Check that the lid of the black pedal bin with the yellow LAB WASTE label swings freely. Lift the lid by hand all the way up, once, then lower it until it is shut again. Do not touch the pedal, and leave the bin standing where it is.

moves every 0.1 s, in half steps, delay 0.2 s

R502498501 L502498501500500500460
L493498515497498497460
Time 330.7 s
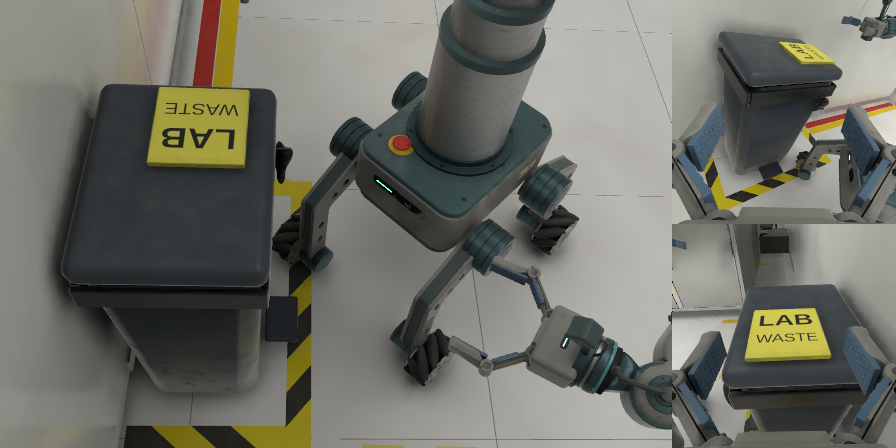C557 R462674461499507400400498501096e520629553 L549679339415507553550477583096e639638367

L481500536495492493460
L468502557492488488460
L458502572487484484460
L455502579486482483460
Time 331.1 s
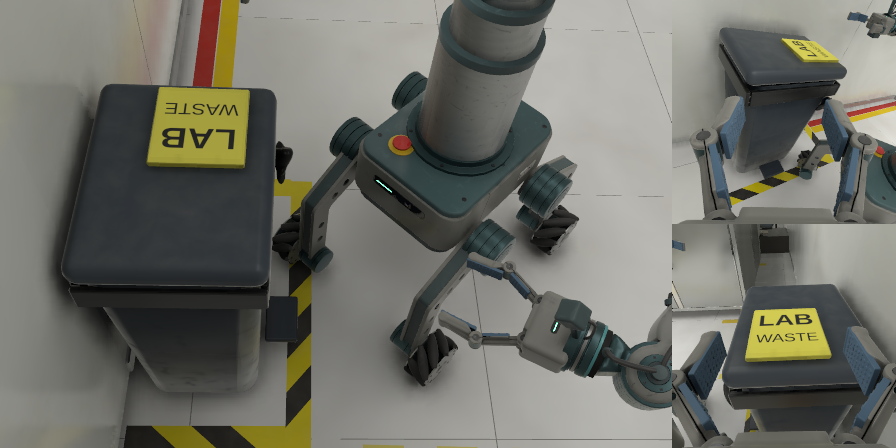C557 R462674461499507400400498501096e520629553 L545680346414513548545477586047e643638371

L454504584486482483467
L454504584486482483500
L453504585486482483500
L459502575487484484500
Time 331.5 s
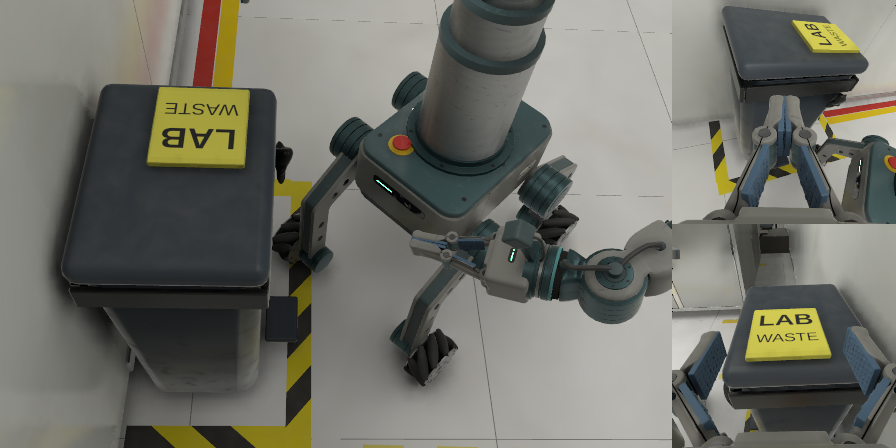C557 R462674461499507400400498501096e520629553 L534681364411530535530482594000e650637378

L465498562490486487500
L470496555492488491500
L467498561492488491500e483542571
L464502572489486485500e467572652
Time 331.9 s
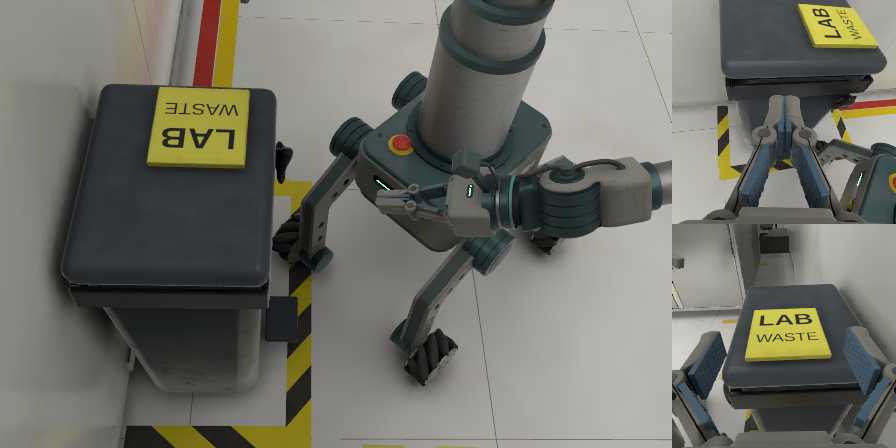C557 R462674461499507400400499501096e520629553 L526682379412541522518487597000e650636375

L462506575486482483500e452568683
L457506576484480482500
L459506575487482481500
L467502558489486485500e436504647
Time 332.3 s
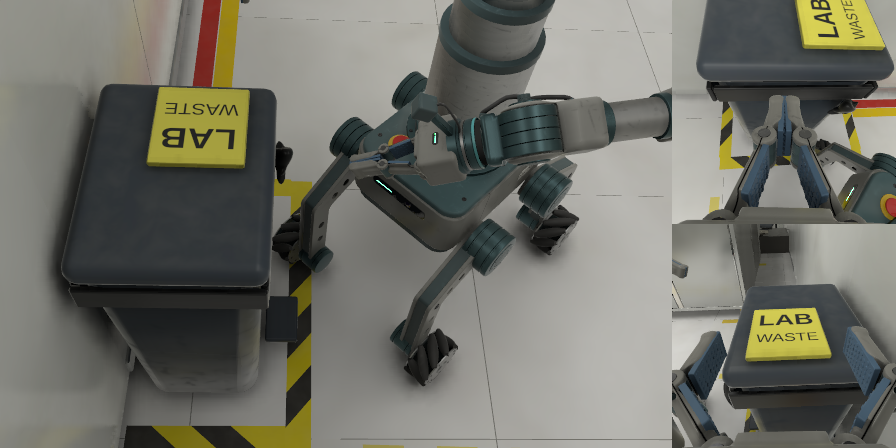C557 R462674461499507400400499501096e520629553 L517683395415552508506495600000e640649410

L481500539492492491500e440488638
L493500518497496495500e463488586
Le487494528
L503498500
